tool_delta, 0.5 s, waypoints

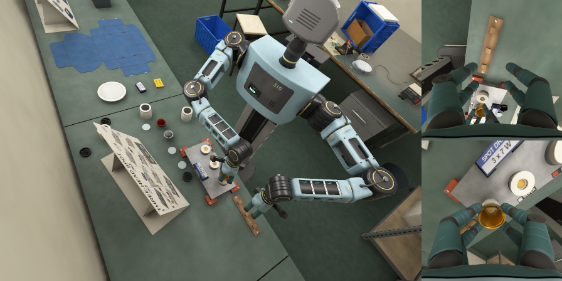R 230 837 349, 0 100 0, 19 0 98, 29, tips 19 -23 131, 19 22 130, -19 22 131, -19 -22 131. L 335 792 203, 0 100 0, -70 0 -72, 46, tips 19 31 131, 19 -31 131, -19 -32 131, -19 31 131. Base. Camera 944, 17 84 52, 98 -19 0

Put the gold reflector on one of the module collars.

R488496503501500495485t500508498i500488496m500486495r500514496 L499500500500500500501t501500500i500500500m500500500r500500500 B500500500
